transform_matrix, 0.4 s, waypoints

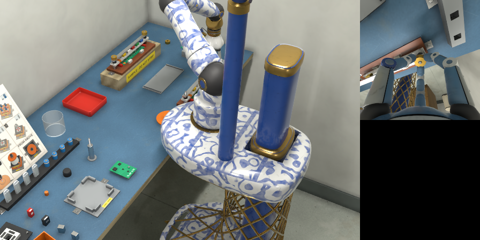R 277 -447 76, 0 1 -100, -84 -54 -1, 21, tips 0 -18 147, 17 8 146, -15 10 146. Base. Camera -479 1219 1275, 37 -67 -64, -87 -48 0
matrix: 0.545 -0.839 0.004 0.277 -0.839 -0.545 0.006 -0.447 -0.003 -0.007 -1.000 0.076; gripper: 0.021; thumb: 0.000 -0.018 0.147; index: 0.017 0.008 0.146; middle: -0.015 0.010 0.146
base: 0.000 0.000 0.000

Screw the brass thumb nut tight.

matrix: -0.158 -0.987 0.004 0.277 -0.987 0.158 0.004 -0.448 -0.004 -0.003 -1.000 0.075; gripper: 0.005; thumb: 0.000 -0.008 0.142; index: 0.003 0.005 0.141; middle: -0.006 -0.001 0.140
